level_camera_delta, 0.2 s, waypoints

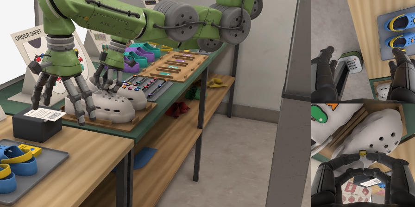R -160 533 1485, -26 94 -23, 55 -5 -84, 11, tips 18 -13 131, 18 14 132, -18 7 129, -18 -7 129. L -201 399 970, 0 100 0, -83 0 56, 126, tips 18 74 147, 18 -74 147, -18 -74 147, -18 74 147. Base. Camera 626, 2 36 93, 100 -4 0

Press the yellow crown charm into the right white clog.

R500501500500500500489t501504497i498493497m500501500r500500500 L500500500 B500500500
